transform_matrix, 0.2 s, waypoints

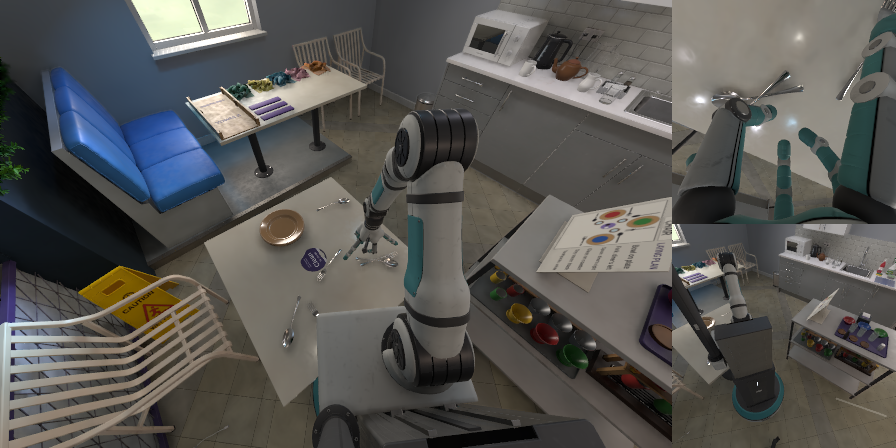R 490 3 122, 0 0 -100, 98 22 0, 39, tips 0 -28 147, 113 -37 129, 16 22 147, -16 22 147, -111 -36 131. Base. Head -5 54. Camera 15 181 947, 58 -5 -81, -9 -100 0
matrix: -0.219 0.976 0.003 0.490 0.976 0.219 -0.005 0.003 -0.005 0.002 -1.000 0.122; gripper: 0.039; thumb: 0.000 -0.028 0.147; index: 0.113 -0.037 0.129; middle: 0.016 0.022 0.147; ring: -0.016 0.022 0.147; little: -0.111 -0.036 0.131
base: 0.000 0.000 0.000
head: -0.087 0.943

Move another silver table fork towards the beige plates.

matrix: -0.219 0.976 0.004 0.492 0.976 0.219 -0.005 -0.024 -0.006 0.003 -1.000 0.122; gripper: 0.042; index: 0.113 -0.036 0.129; middle: 0.017 0.023 0.147; ring: -0.017 0.023 0.147; little: -0.113 -0.036 0.129
